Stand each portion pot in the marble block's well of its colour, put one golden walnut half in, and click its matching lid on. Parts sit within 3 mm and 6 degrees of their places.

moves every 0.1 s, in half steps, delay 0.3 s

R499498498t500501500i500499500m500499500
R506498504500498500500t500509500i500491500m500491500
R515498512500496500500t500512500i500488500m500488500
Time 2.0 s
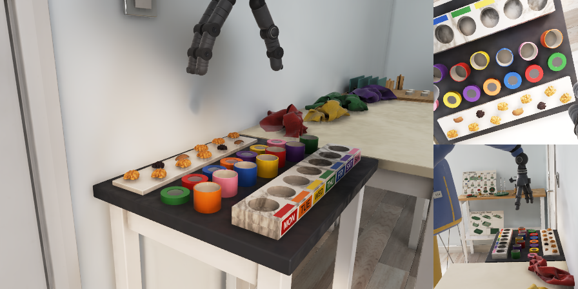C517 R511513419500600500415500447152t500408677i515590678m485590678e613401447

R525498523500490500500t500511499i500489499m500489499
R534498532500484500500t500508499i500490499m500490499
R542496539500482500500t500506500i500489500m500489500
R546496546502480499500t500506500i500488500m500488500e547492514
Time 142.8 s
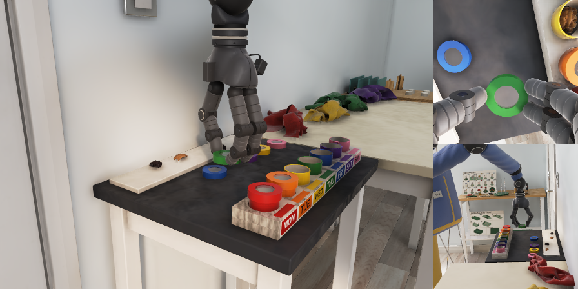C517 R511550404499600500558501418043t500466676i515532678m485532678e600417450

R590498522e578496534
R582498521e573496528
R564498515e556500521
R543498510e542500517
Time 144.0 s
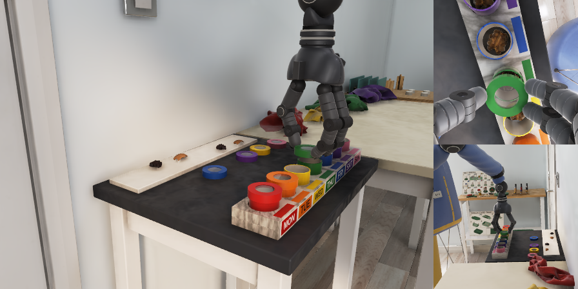C517 R545550413500600500558500418043t500466676i515532678m485532678e627415462

R504508498
R502508499
R501508497
R501508497
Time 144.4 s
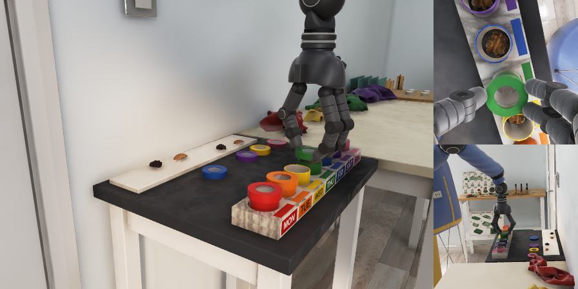C517 R546552413500600500558500418043t500466676i515532678m485532678e627416462

R499508498
R498504501
R499500503
hold
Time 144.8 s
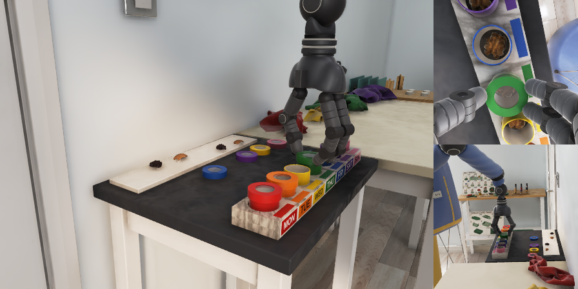C517 R546554413500600500558500418043t500466676i515532678m485532678e627418463

Rt500507499i500494499m500495499
R500498496t500502500i500498500m500499500
Rt500499500i500501500m500501500
Rt500498500i500503500m500503500
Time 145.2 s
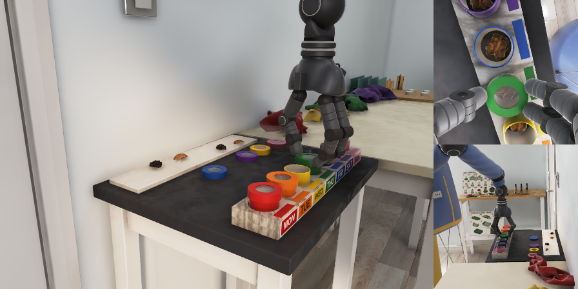C517 R546555414500600500558500418043t500466676i515532678m485532678e627418463

Rt500498500
hold
Ri500502500m500501500
R498496496
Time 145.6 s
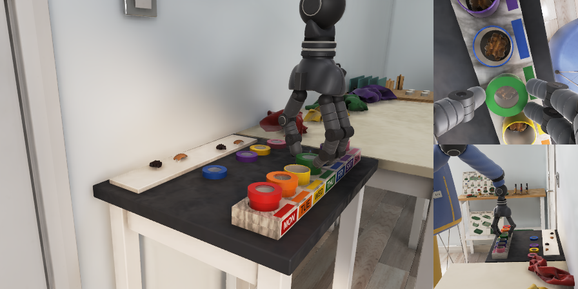C517 R546555414500600500558500418047t500464677i515534679m485534678e627418463

R498486496
R499478498t500506500i500493500m500494500
R499480498t500512500i500487500m500488500
R499486498t500512500i500487500m500488500
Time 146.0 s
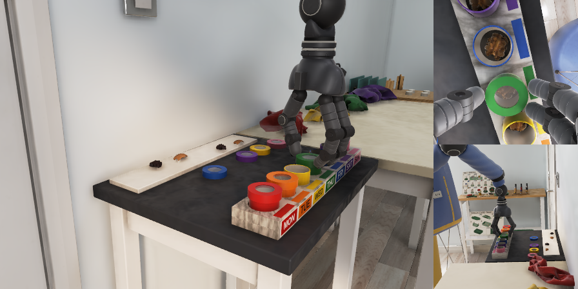C517 R546554414500600500558500418050t500463677i515536679m485535678e627417463

Rt500504500i500497499m500497500
Rt500504499i500496499m500497499
R499498498t500505500i500494500m500495500
Rt500505500i500495500m500495500
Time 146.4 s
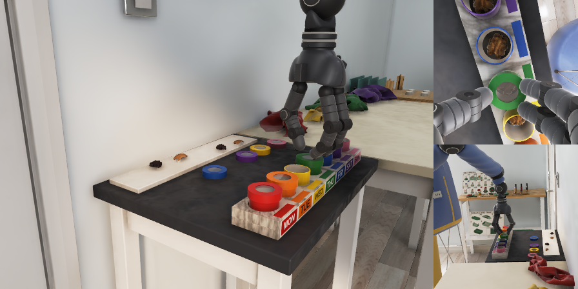C517 R546551414500600500558500418027t500475677i515524678m485525678e628416462

Rt500504500i500495500m500496500
Rt500501500i500499500m500499500
Rt500504499i500496499m500497499
Rt500502500i500498500m500497500
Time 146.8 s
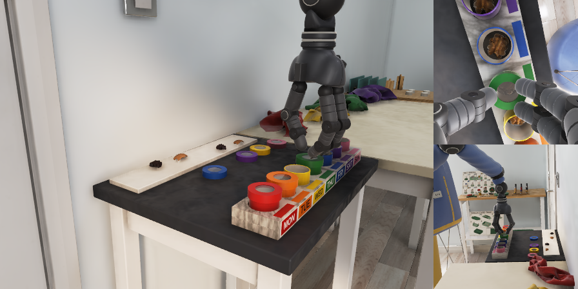C517 R546551414500600500558500418017t500480676i515519678m485520678e628416462

Rt500503499i500497499m500498499
Rt500499501i500500501m500501501
R499500498t500501500i500499500m500499500
R499504498t500504499i500497499m500497499
R499506498t500500501i500501500m500498500e499504503
R499510498t500499501e499506503
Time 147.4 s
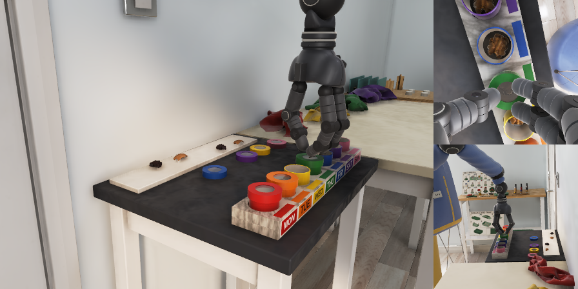C517 R546551414500600500558500418013t500482676i515517678m485518678e628416462

R501512497i500502501e501510506
R501516497t500498501e496516506
R501522497t500497501m500501501e495518507
Ri500502501
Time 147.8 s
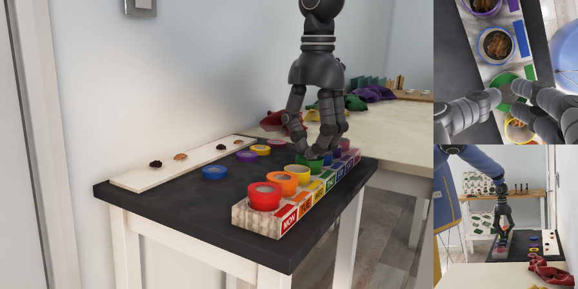C517 R546553414500600500558500418010t500484676i515516677m485516677e628416462

Ri500502501
Rt500496501
Ri500503502
R502516499t500496502m500502502
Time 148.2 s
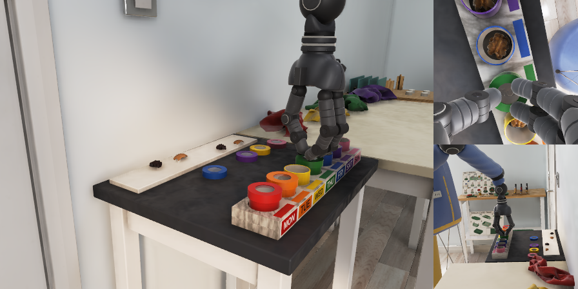C517 R546553414500600500558500418010t500483676i515516677m485516677e628417463

R502502499t500498501i500502501m500502501
R502488499
R501478497t500492501i500508501m500508501
R497474499t500483501i500517501m500516501
R488480515t500480500i500520500m500520500
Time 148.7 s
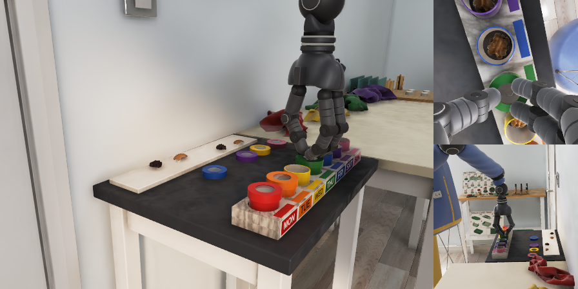C517 R546552414500600500558500418013t500482676i515517678m485517678e628416462

R472486534500504500500
R457492558500508500500i500508499e496504502
R448498574500508500500e488506499
R441498579500508500500t500499500e482512500
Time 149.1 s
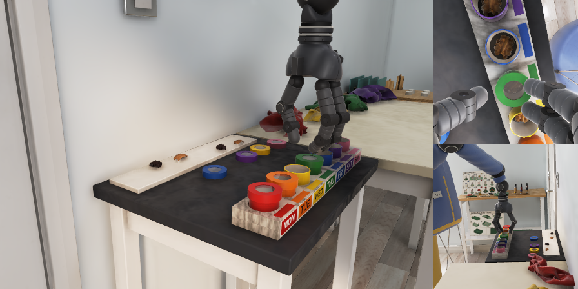C517 R543548418500600500557500418051t500462677i515535678m485536678e629415462

R440500580503510501500i500501500e476518501
R441506579503510501500e471522501
R444518575503510501500e467528501
R451538567503510501500e463538503
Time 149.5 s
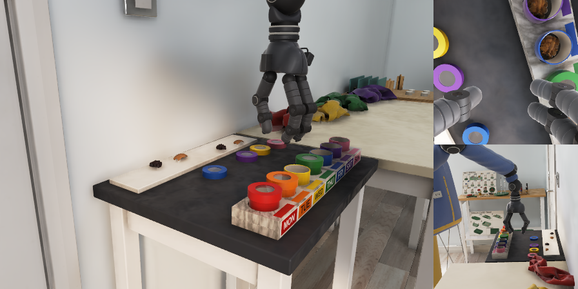C517 R530548436501600499551499414056t500460676i515538678m485539678e625416462

R462552553503508501500
R477552530501506502500
R491540509
R499520498504502503500
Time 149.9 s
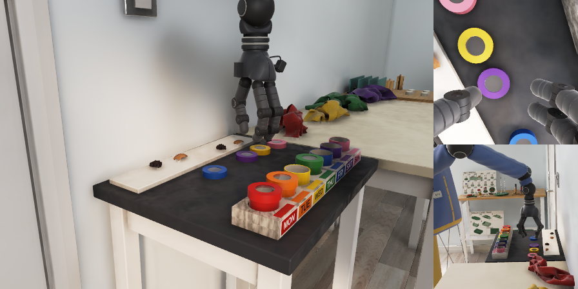C517 R520556452501600499545499411056t500460676i515539678m485539678e617424462

hold
hold
hold
R499510498
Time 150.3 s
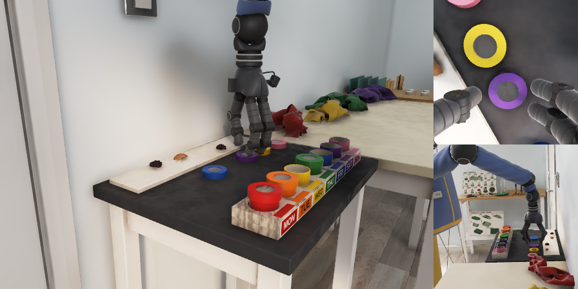C517 R519562453500600500543500410056t500460676i515539678m485539678e616428463

R499520498t500504500i500496500m500496500
R498520496t500505500i500495500m500495500
R498514496t500505500m500495500
Rt500505500i500495500m500495500
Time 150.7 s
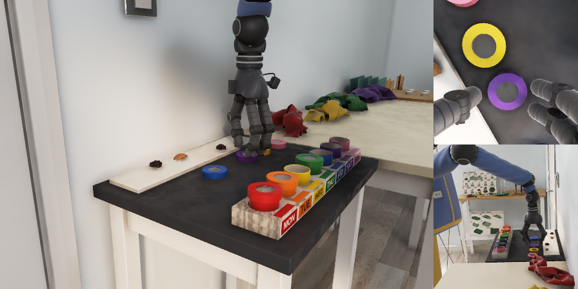C517 R519564453500600500543500410055t500461676i515538678m485538678e616430463

Rt500505500i500495500m500495500
Rt500501500i500499500m500499500
Rt500504499i500497499m500497499
R501494497t500509497i500494498m500494498
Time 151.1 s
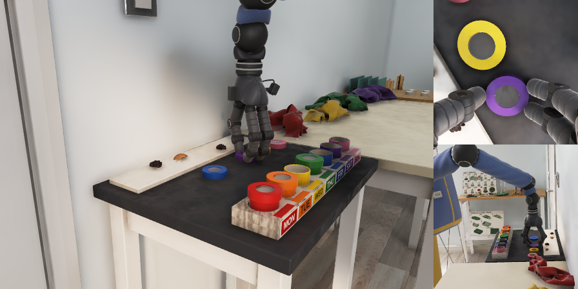C517 R518566453500600500543500410045t500465677i515533678m485533678e615431464

R503476496500498500500t500511497i500492498m500492498
R511454495500496500500e512470494
R531436486500494500500t500511497m500492498
R556434478499492498500i500492498
R578450472499490498500
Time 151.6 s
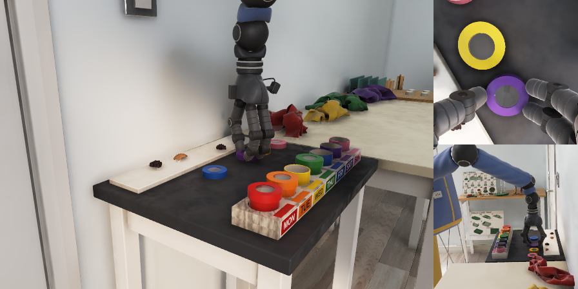C517 R519563453500600500544500410043t500467676i515533678m485532678e617427463

R589470468499490498500
R593486466499490498500e576480513
R593494466499490498500e573484512
R592498465499490498500e573492512
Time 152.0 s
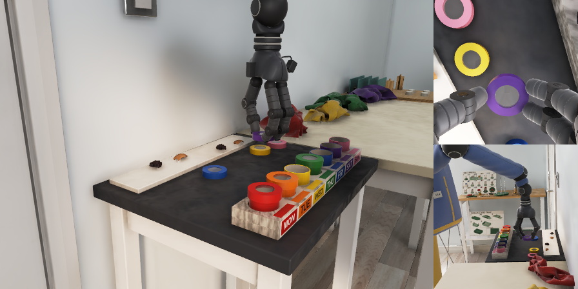C517 R533551448500600500550500413043t500467676i515532677m485532678e632419465

R589498468499492498500e571496511
R571498475499494498500
R548498480499496498500
R523500488
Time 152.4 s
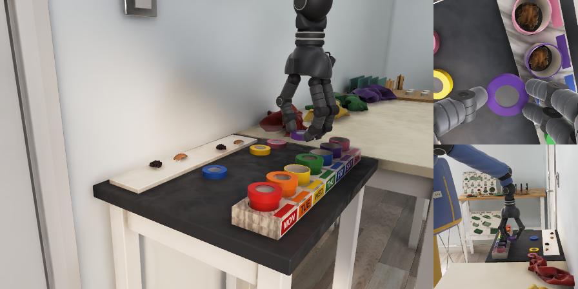C517 R554550441499600500556501417043t500467676i515532677m485532678e649415467

hold
hold
hold
hold
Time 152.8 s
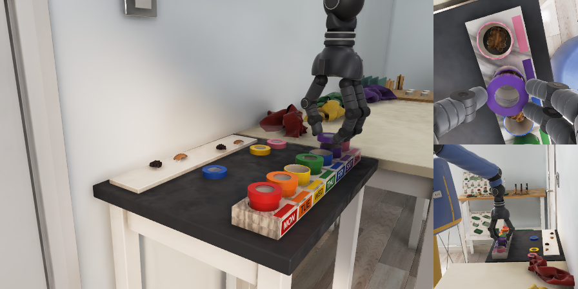C517 R563551438500600500558500419043t500467676i515532677m485532678e654415468

R504500498
R504504500
R504508500
R504508500
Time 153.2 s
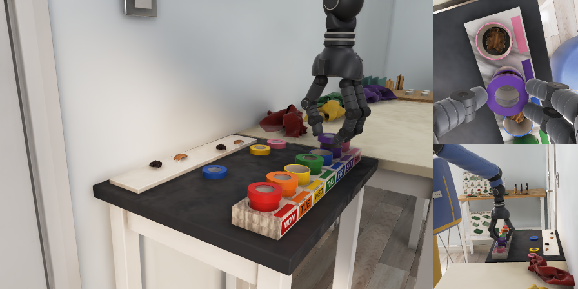C517 R563551438500600500558500418043t500467676i515532677m485532678e654415468

R502508499
R501508497
R499508498
R498506496
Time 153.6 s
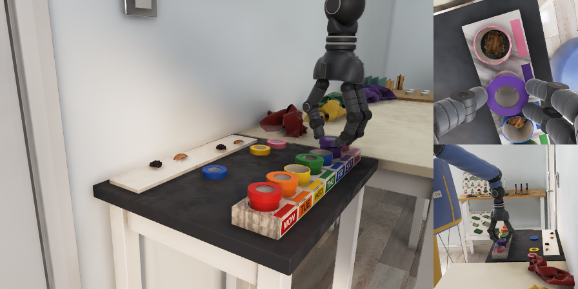C517 R564553439500600500558500419043t500467676i515532677m485532678e655417469

R497502495
R497498495
Rt500510498i500493499
Rt500504499i500497499m500497499
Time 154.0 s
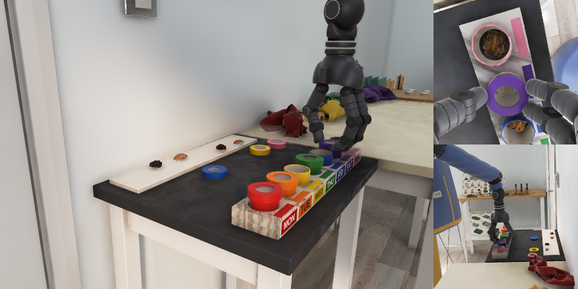C517 R564555438500600500558500418043t500467676i515532677m485532678e654418469

R500498500t500499500i500501500m500501500
Rt500498500i500502500m500502500
Rt500498500i500502500m500502500
hold
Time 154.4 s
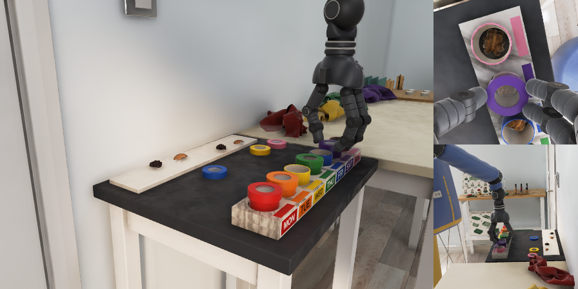C517 R564555438500600500558500419044t500466676i515533678m485533678e654418469

Ri500501500m500501500
hold
R499490498t500499500m500501500
R499480498t500501500i500499500m500499500
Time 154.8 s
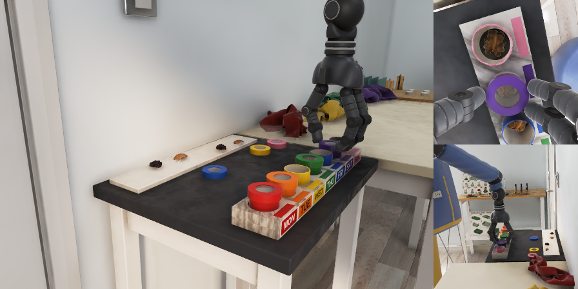C517 R564555438500600500558500419048t500464676i515535678m485535678e654418469

R501478497t500510500i500491500m500490500
R501482497t500512500i500489500m500488500e506490495
R499490498t500512500i500489500m500488500
Rt500501500i500499500m500499500
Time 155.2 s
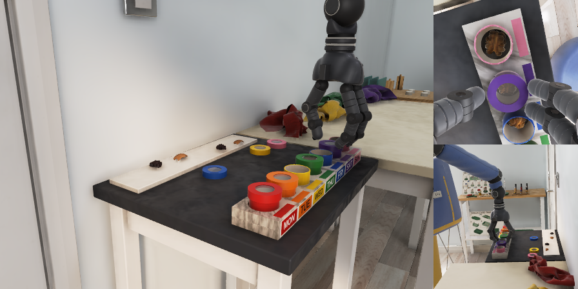C517 R564552439500600500558500419044t500466676i515533678m485533678e655417468

Rt500504499i500497499m500497499
Rt500505500i500496500m500495500
Rt500504500i500496500m500496500
Rt500503501i500497501m500496501
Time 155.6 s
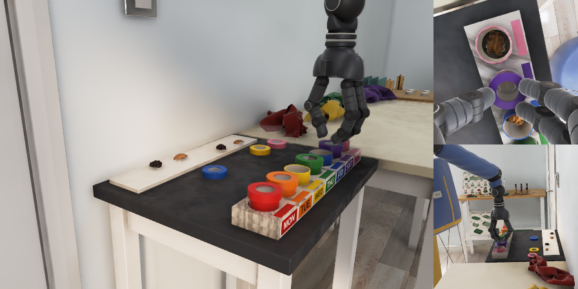C517 R564551439500600500558500419027t500475676i515525678m485524678e655415468

Rt500502500i500496500m500497500
Rt500502500i500496500
Rt500503499i500498499m500498499
Rt500501500i500500501m500499500
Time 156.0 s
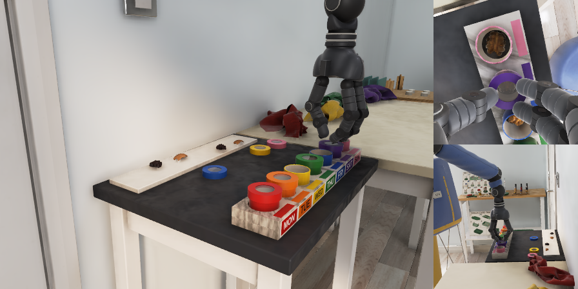C517 R564551439500600500558500419016t500480677i515520678m485519678e655415468

R499502498t500501500i500499500m500499500
R499506498t500504499i500497499m500497499
R500510496t500499500i500498500m500500501
R500512496m500501500
R500514496
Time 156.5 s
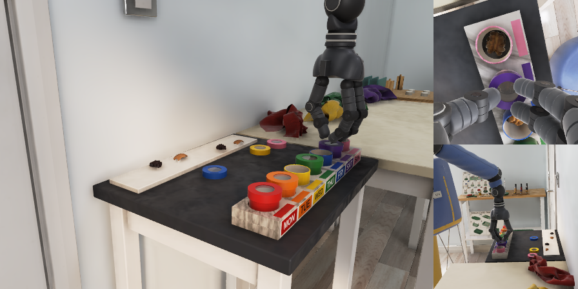C517 R564552439500600500558500419012t500482676i515518678m485517678e655416468

R498518496t500497501i500501501m500502501
R499518498
Rt500498501
Rt500501500i500499500m500499500
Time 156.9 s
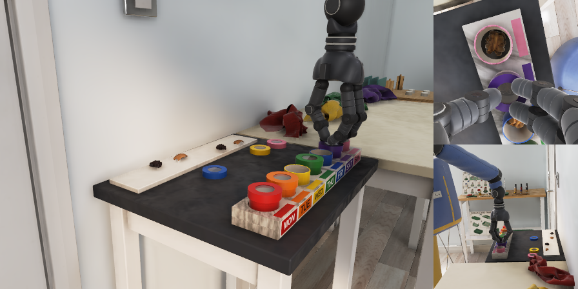C517 R564553438500600500558500418010t500483675i515516677m485515677e654417468

Rt500503499i500497499m500498499
R501512497
R500498496t500504499m500497500
R500484496m500498500
R500474496t500493501i500507501m500507501
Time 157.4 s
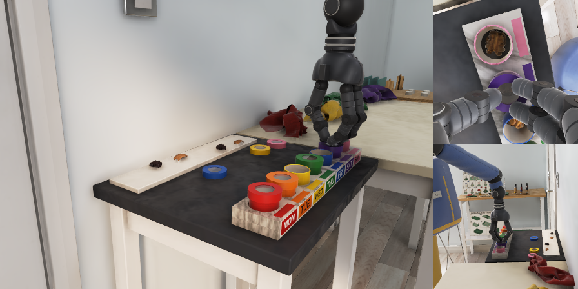C517 R563553439500600500558500418008t500484675i515515676m485515676e654417468

R498472501t500480502i500519502m500519501e508484494
R488478517t500474502i500524502m500523502e503488496
R477486539m500519501e496500500
R465494563i500510500e487508502
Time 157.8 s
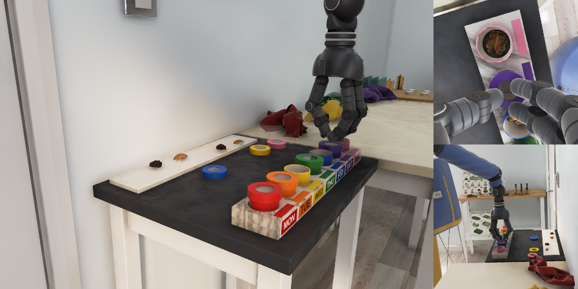C517 R563549439500600500558500419019t500479675i515520677m485520677e655414467

R455498579e479512504
R451498585e472512503
R450500588e468514503
R451506585e463520503
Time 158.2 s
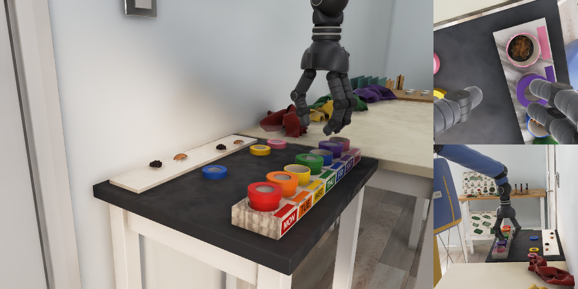C517 R556548452500600499558499419056t500460676i515538678m485539678e652415467

R452518583e457526504
R458538573
R468552557
R482554531
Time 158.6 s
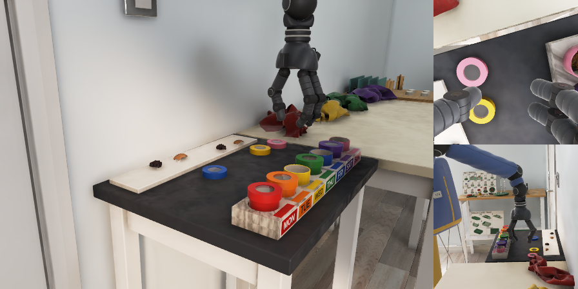C517 R545550472501600499558499418057t500460676i515539678m485539678e644418467

R492540511
R498518501
R500504496
hold
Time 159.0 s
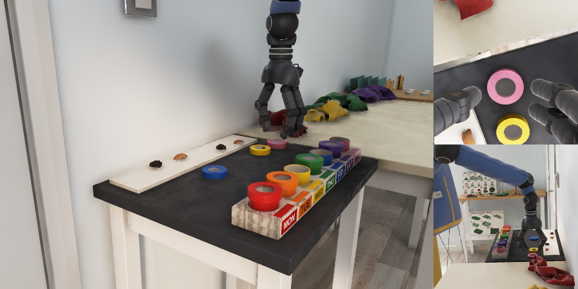C517 R541561481501600499558499418057t500460676i515539678m485539678e638426469

hold
R499510498
R501520497t500504500i500496500m500496500
R502518499t500505500i500495500m500495500
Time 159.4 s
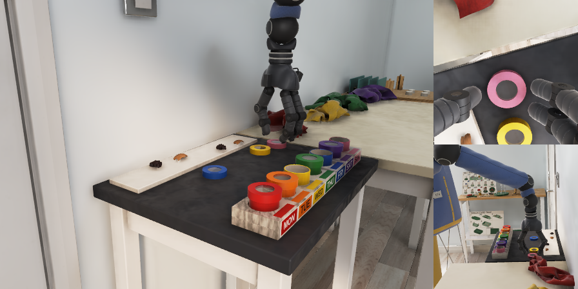C517 R541562480500600500558500418057t500460676i515539678m485539678e638427470

R500512500i500495500m500495500
Rt500505500i500495500m500495500
R500500496t500505500i500495500m500495500
Rt500501500i500499500m500499500
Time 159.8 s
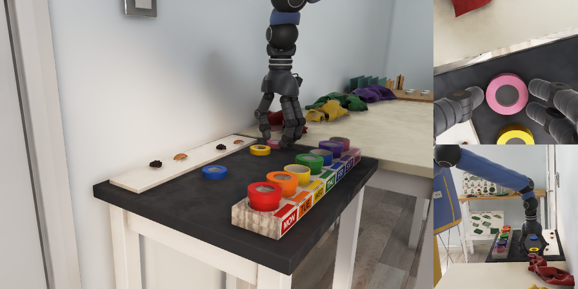C517 R541566481500600500558500418048t500464676i515535678m485535678e637430470

Rt500504499i500497499m500497499
R499494498t500508497i500494498m500494498
R500476496t500511497i500492498m500492498e500486496
R506456490
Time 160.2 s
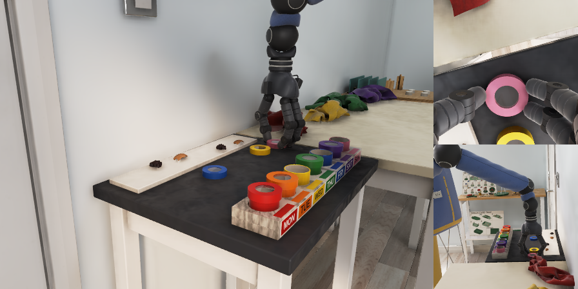C517 R541567480500600500558500418045t500465677i515533678m485533678e637430471

R521438476i500492498m500492498
R536434461
R552446449
R562468437t500510498e557474498
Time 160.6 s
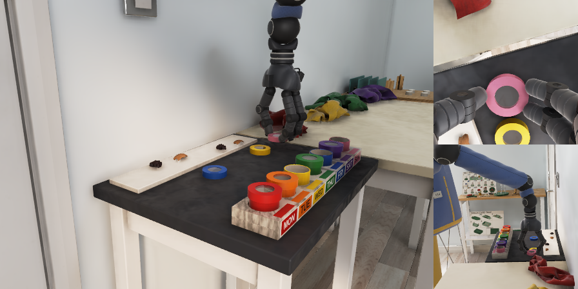C517 R543559478500600500558500419043t500466676i515532678m485532678e641424469

R567484432e558482500
R567492432e555492501
R565496433e553498502
R562498437e548500502
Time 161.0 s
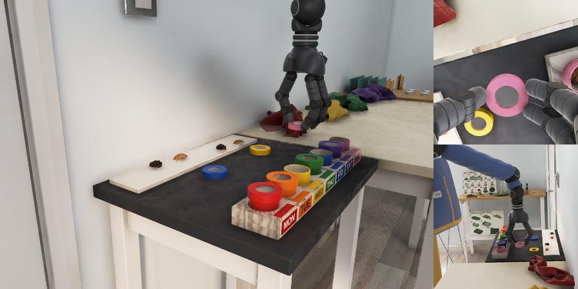C517 R556551465499600501558501419043t500466676i515532678m485532678e654417469

R549498450e538502503
R534498465e523502502
R517498480
hold
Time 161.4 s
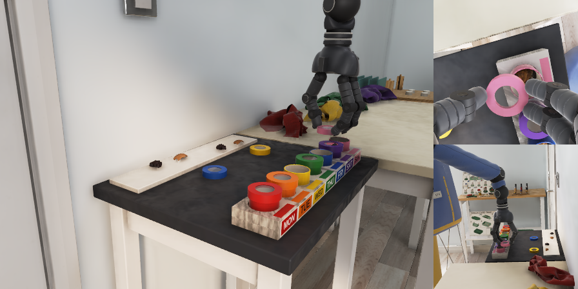C517 R569550453499600501558501419043t500466676i515532678m485532678e665416469

hold
R499498498
hold
R502502499
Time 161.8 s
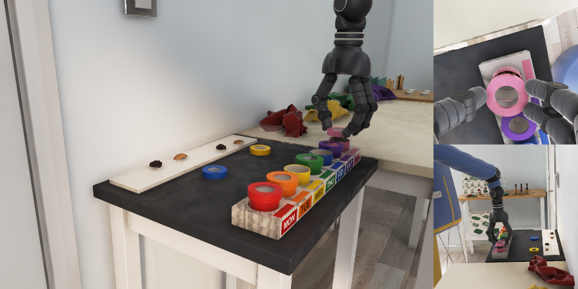C517 R572550451500600500558500418043t500466676i515532678m485532678e666415469

R504506500
R504508500
R503508501
R502508499
R501508497
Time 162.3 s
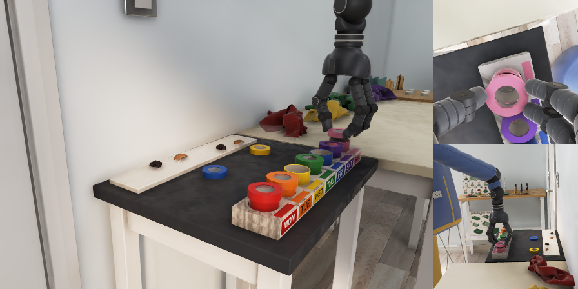C517 R572552451500600500558500418043t500466676i515532678m485532678e667416469

R501508497
R498506496
R495502496
R495498494
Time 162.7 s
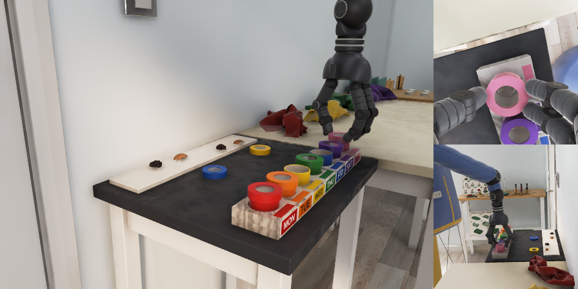C517 R573554451500600500558500419043t500466676i515532678m485532678e667418470

R495498496
R499498498t500506498i500495499m500495499
R502498499t500501500i500499500m500499500
Rt500499500i500501500m500501500
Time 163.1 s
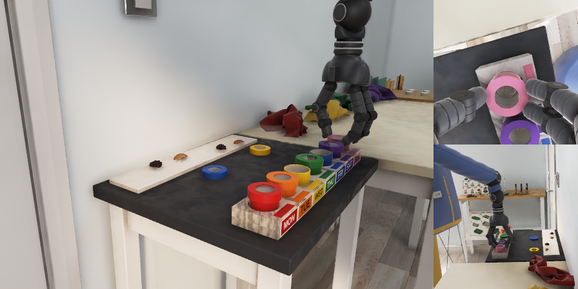C517 R572555451500600500558500418043t500466676i515532677m485532678e666419470

R501498497t500498500i500503500m500503500
Rt500498500
hold
hold
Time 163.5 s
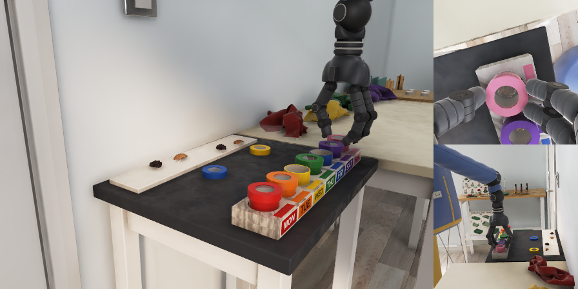C517 R572555451500600500558500419046t500465677i515533678m485533678e666419470

R499488498t500499500i500501500m500501500
R499478498t500504500i500497500m500496500
R499478498t500512500i500489500m500488500
R499484498t500512500
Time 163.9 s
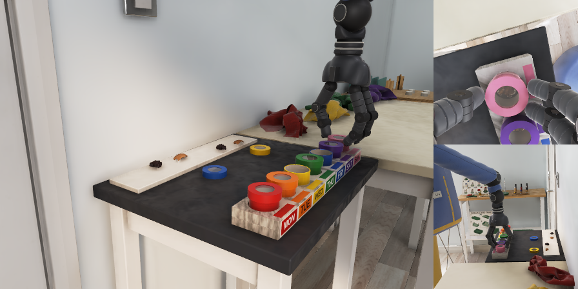C517 R572555451500600500558500419049t500463677i515535678m485535678e666418470

R497490499t500511500i500489500m500488500
Rt500502500i500499500m500499500
Rt500505498i500496499m500496499
Rt500505500i500496500m500495500
